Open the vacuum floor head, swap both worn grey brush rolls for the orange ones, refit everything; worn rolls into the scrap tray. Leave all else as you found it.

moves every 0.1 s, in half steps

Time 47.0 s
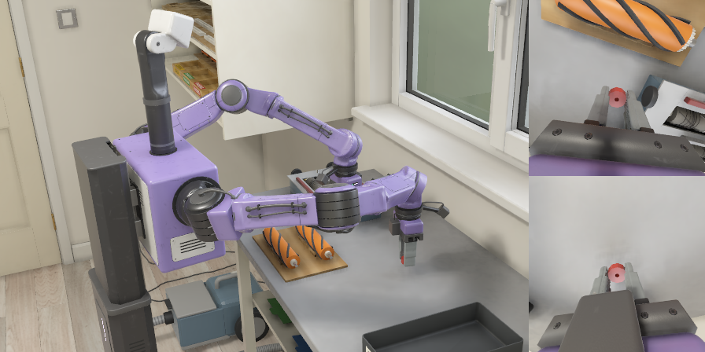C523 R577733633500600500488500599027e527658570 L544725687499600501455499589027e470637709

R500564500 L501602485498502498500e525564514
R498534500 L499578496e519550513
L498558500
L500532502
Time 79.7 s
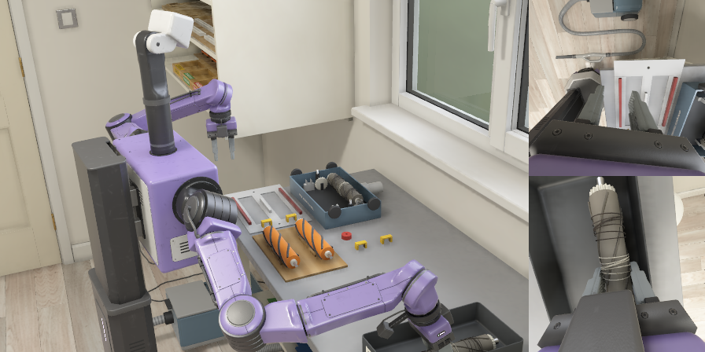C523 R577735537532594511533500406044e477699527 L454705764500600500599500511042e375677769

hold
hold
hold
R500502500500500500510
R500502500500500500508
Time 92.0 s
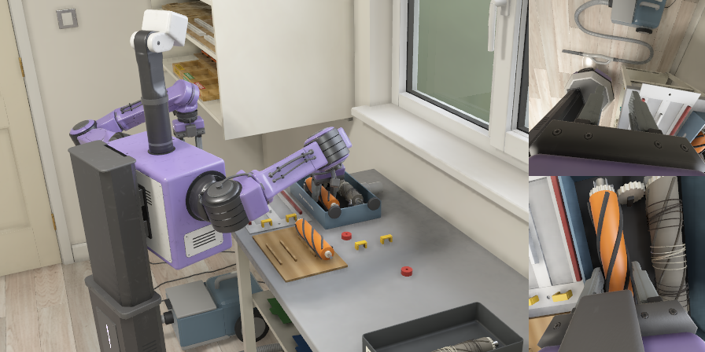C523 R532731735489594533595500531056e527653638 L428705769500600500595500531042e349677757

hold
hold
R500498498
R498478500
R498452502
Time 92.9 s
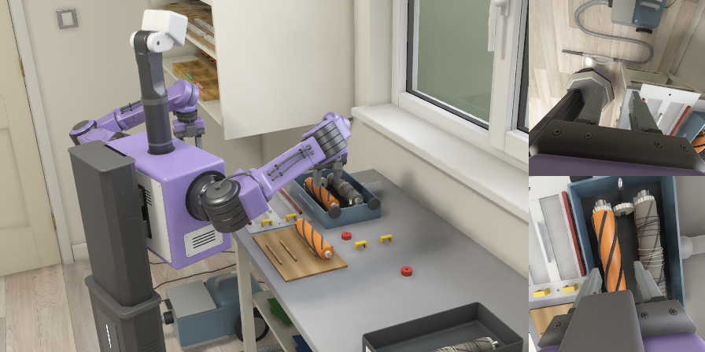C523 R534720736490594533595500531056e526648638 L428705769500600500595500531042e349677757

R597480528
R586496526
R556498518
hold
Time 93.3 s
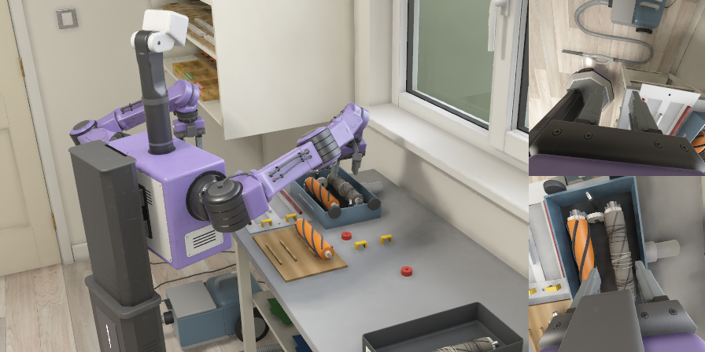C523 R550715741489594532595500531060e522656646 L428705769500600500595500531042e349677757

hold
R502500500
hold
hold
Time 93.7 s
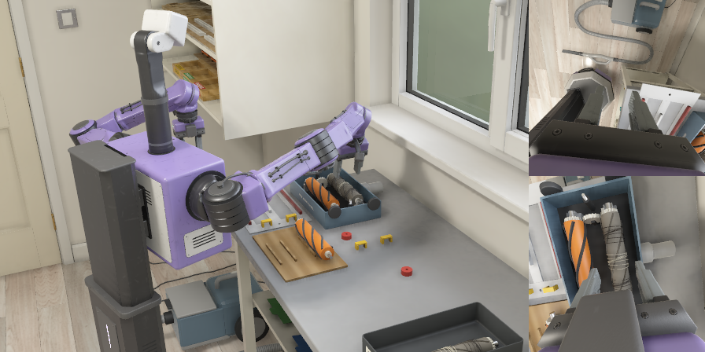C523 R551715742489594532595500531060e522657647 L428705769500600500595500531042e349677757

hold
hold
R500526498
R502552498
R502576498
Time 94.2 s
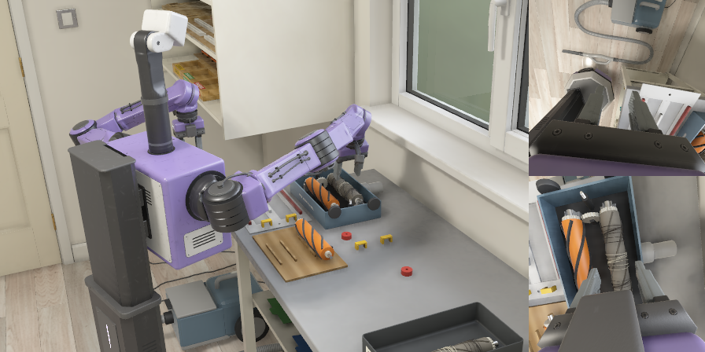C523 R551718741490594532595500531060e522658647 L428705769500600500595500531042e349677757

R502580500
R500568500
R498554500e503534504
R500532500
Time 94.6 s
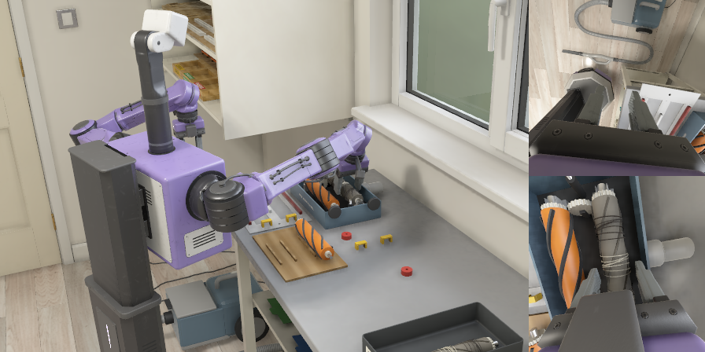C523 R551729741489594532595500531060e522664648 L428705769500600500595500531042e349677757

hold
hold
hold
hold
R500500500500498500470
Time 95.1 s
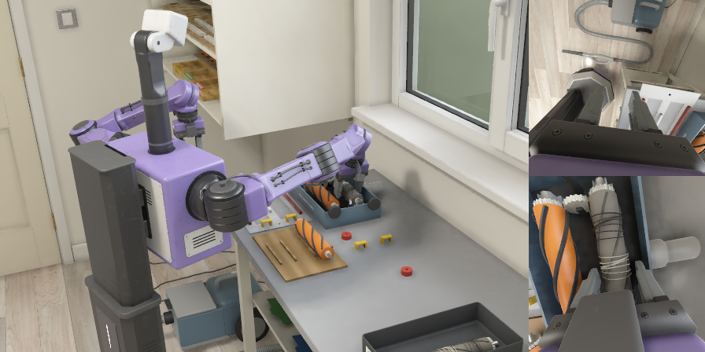C523 R551732741490594532595500531060e523665648 L428705769500600500595500531042e349677757

hold
hold
R500500500
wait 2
R500470500
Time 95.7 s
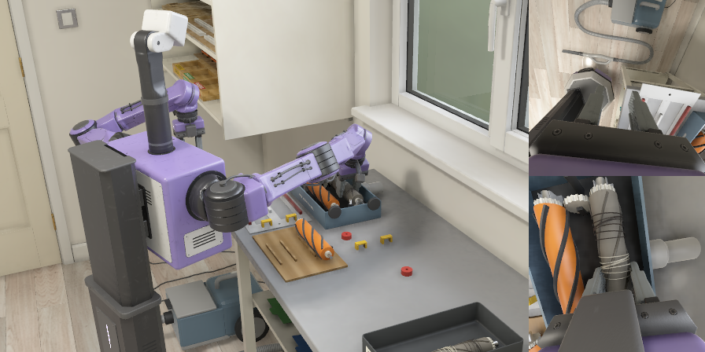C523 R551732741489594532595500532044e523666648 L428705769500600500595500531042e349677757

R499440496500502500500
R503406481500506500500
R504398456500510500500
R509420419500520500500
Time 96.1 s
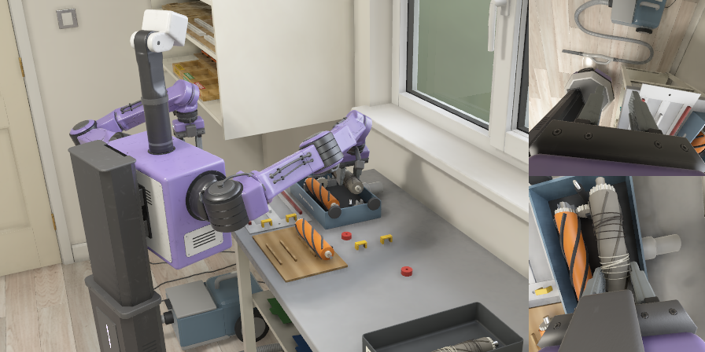C523 R551721739491594533596499529044e525657644 L428706769500600500595500531042e349677757

R513454386500528502500
R514482361500534502500e547428353
R515496353500536502500
R512500351500536502500
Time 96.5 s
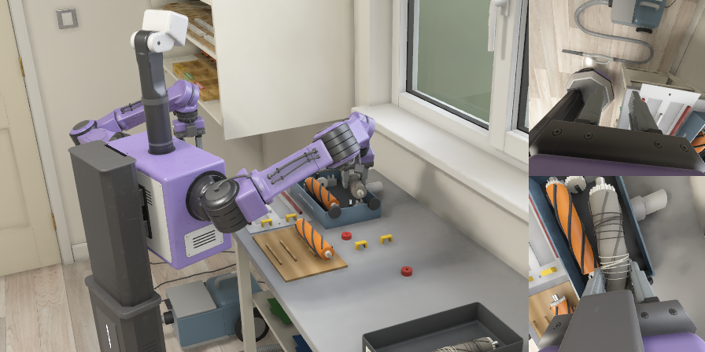C523 R554715717497594535599499510044e532644622 L428705769500600500595500531042e349677757

R512502351498536502500
R512502351498536502500
R514500351498536502500e490474363
R514500351500538500500e484486363
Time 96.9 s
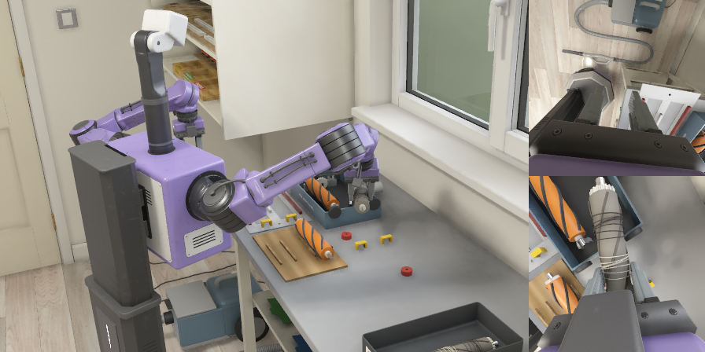C523 R556715693504594534599500490044e532637600 L428705769500600500595500531042e349677757

R514500351500538500500
R514502351498538500500
R514502351498536502500
R514502351498536502500e457542362
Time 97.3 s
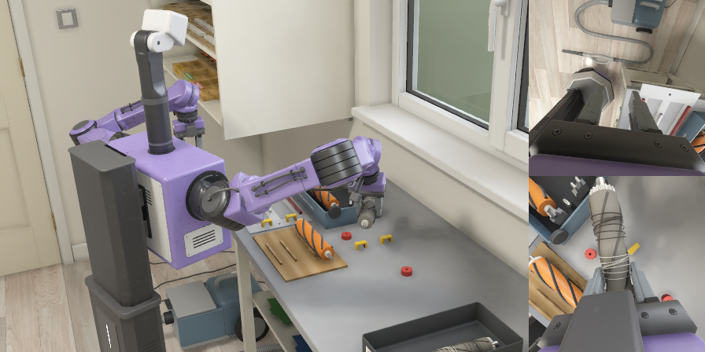C523 R559715669511594533595500469044e528637577 L428705769500600500595500531042e349677757

R515502353498536502500e456580356
R513502357498536500500e454636354
R512502361498534500500e451696369
R511504366498534500500e440734399
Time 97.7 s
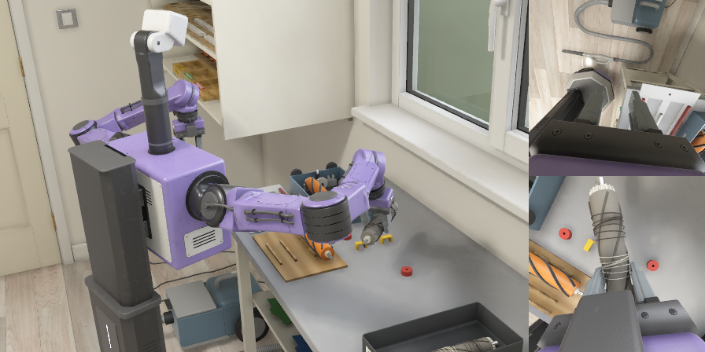C523 R561714645517594531587500451044e520656554 L428705769500600500595500531042e349677757

R513504363498536500500e425718429
R515504355498538500500e411674450
R517504346498540500500
R517502342496540501500
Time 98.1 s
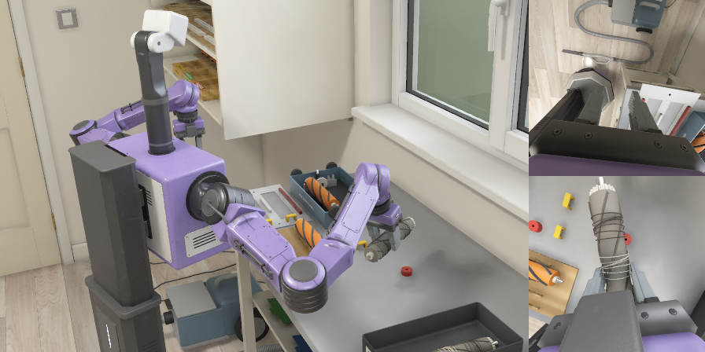C523 R563715623522594527576501435044e507688544 L428705769500600500595500531042e349677757

R517502342496538501500
R515502344496538501500
R516502346498538500500e420552489
R514502347498538500500e430544495
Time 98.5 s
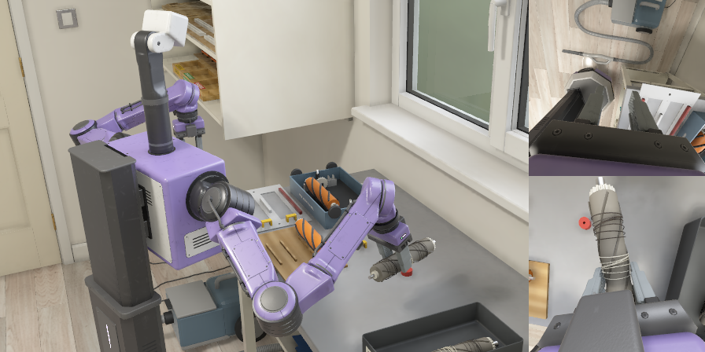C523 R566715598527594522560501420044e493700540 L428705769500600500595500531042e349677757

R514502347498538500500e438536497
R514502349498538500500e449526498
R514502351498536500500e457520498
R512500369498532500500e469514500
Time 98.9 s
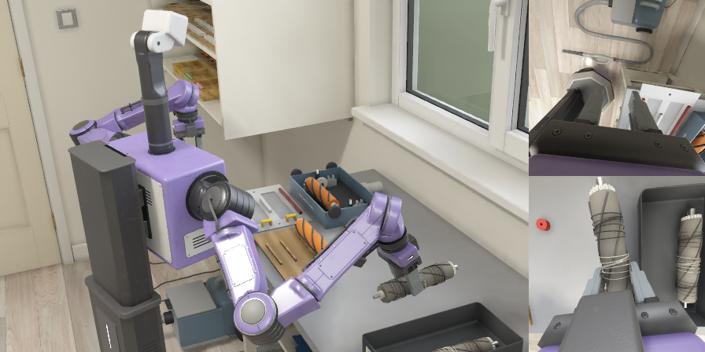C523 R568715574531594516543501410044e484705540 L428705769500600500595500531042e349677757

R508500393498526500500
R505500430498518500500
hold
hold
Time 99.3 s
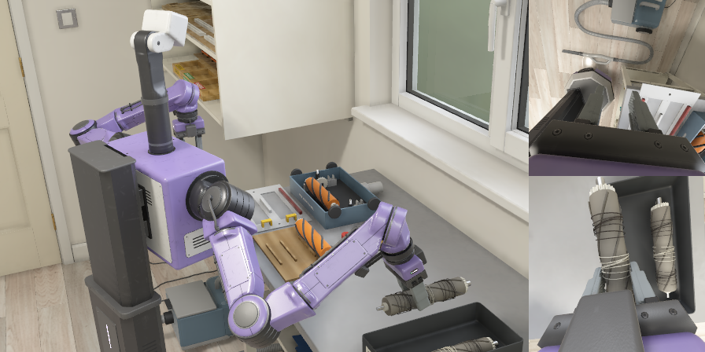C523 R569715563532594512534500406044e481706540 L428705769500600500595500531042e349677757

hold
hold
R507508472
R515520448
R520554435
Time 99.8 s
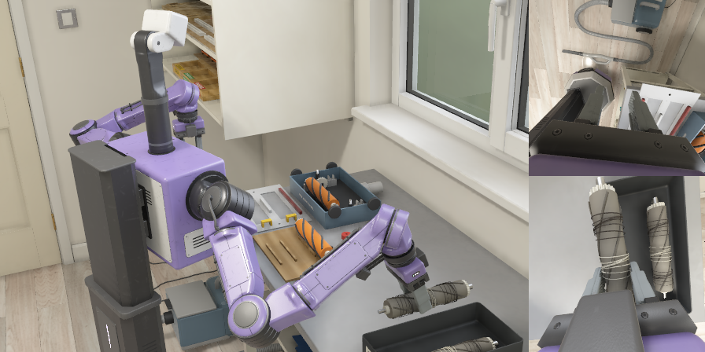C523 R570716560532594512534500406044e481707540 L428705769500600500595500531042e349677757

R517584442e481534518
R511598463e469522508
R504590481e463504497
R501570494e467488486
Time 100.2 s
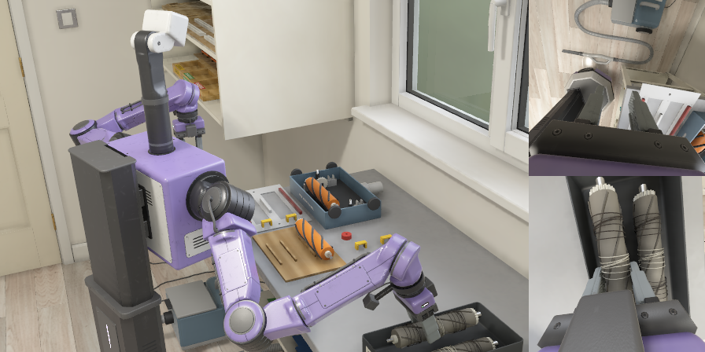C523 R572730552532594512534501406044e477710542 L428705769500600500595500531042e349677757

R500552498e473482485
R498532500e484486489
R500514500e491490494
hold
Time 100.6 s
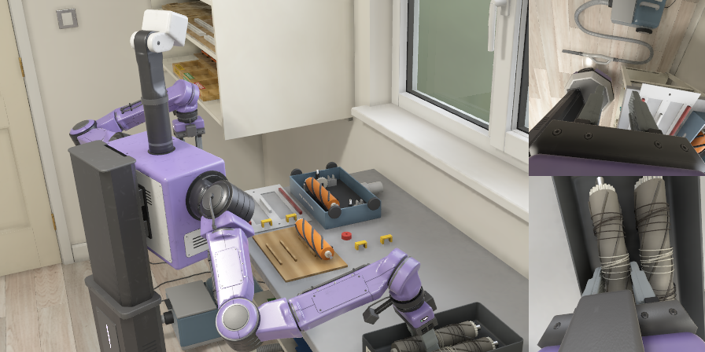C523 R572737552532594511534500406044e474708540 L428705769500600500595500531042e349677757

hold
hold
R500502500500500500510
R500502500500500500508
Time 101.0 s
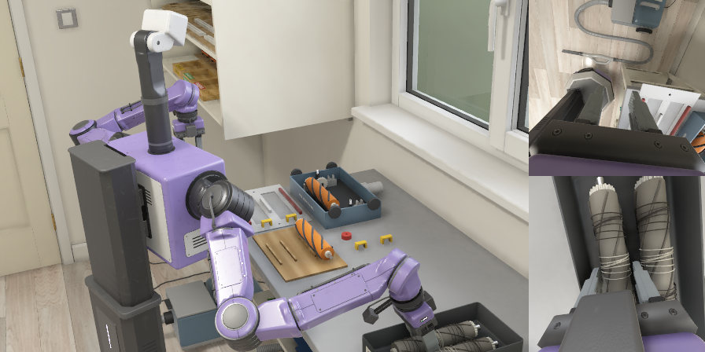C523 R572737552532594511534500406054e474708540 L428705769500600500595500531042e349677757

hold
hold
R500494500
R500468500
R500438502
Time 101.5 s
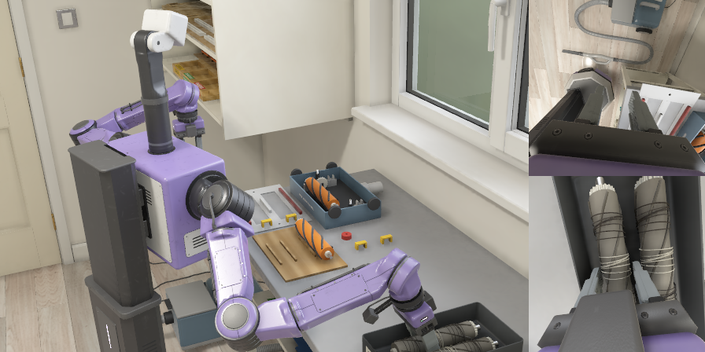C523 R572736552532594511534500406052e474707539 L428705769500600500595500531042e349677757

R495402515e517462481
R486386533500494500500e518456478
R469402573500474500500e513464483
R455432606500454500500e506476489
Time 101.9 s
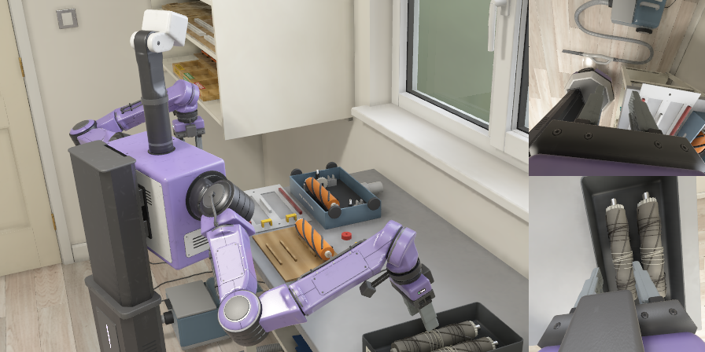C523 R570720556532594512537500407052e476701536 L428705769500600500595500531042e349677757

R444468633500442500500e501488496
R439486642500438500508e504496499
R438498646500440502500e510496500
R436500647502440502500e518494501
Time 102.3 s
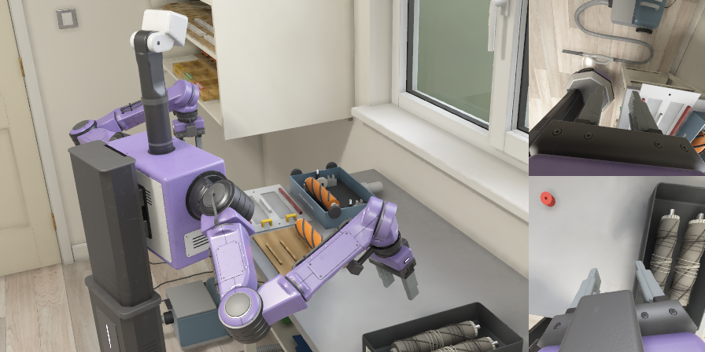C523 R562715575528594520561499421060e477699536 L428705769500600500595500531042e349677757

R436500647502440502500e529490501
R434500647502440502500e539488503
R434500647500440500500e554482504
R434500645500442500500e564474506
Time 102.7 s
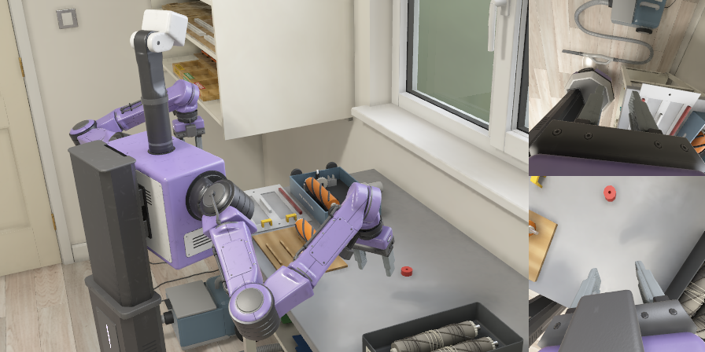C523 R551715602518594529586499449060e483697536 L428705769500600500595500531042e349677757

R434500645502442500500e578466514
R434500645502442502500e591454517
R434500645502440502500
R436500643502440502500
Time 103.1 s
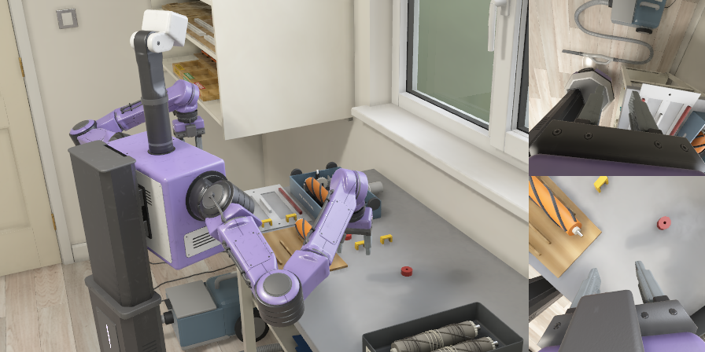C523 R541715625508594533598500479060e497690538 L428705769500600500595500531042e349677757

R436500643502440502500
R435500641502442500500
R435500641502442500500
R438502634502444500500
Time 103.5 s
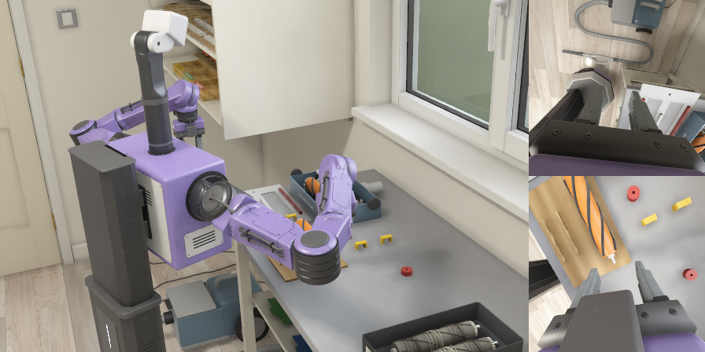C523 R530715648496594533599500512060e516671548 L428705769500600500595500531042e349677757

R450512609502454502500
R462522580502468502500
R478522545502482502500
hold
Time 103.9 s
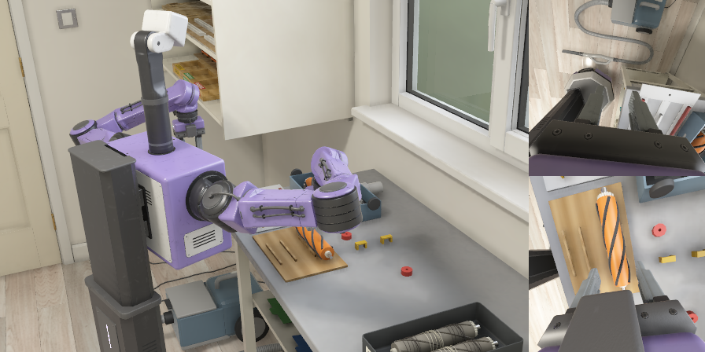C523 R523718662489594531595501532060e527655563 L428706769500600500595500531042e349677757

R499504506
hold
hold
hold
R495522517
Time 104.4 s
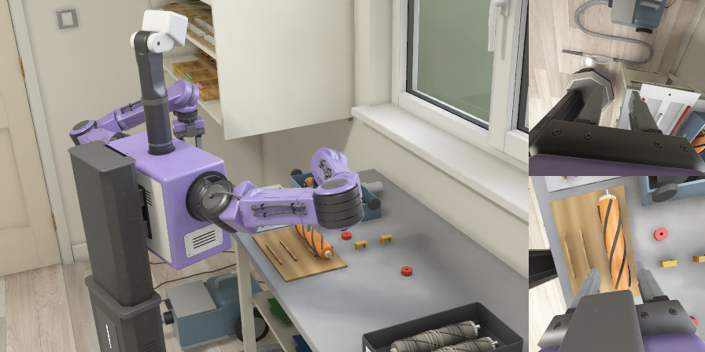C523 R523719664488594532594500534060e527654563 L428705769500600500595500531042e349677757

R490544532
R489570537
R491580530502500498500
R497574515
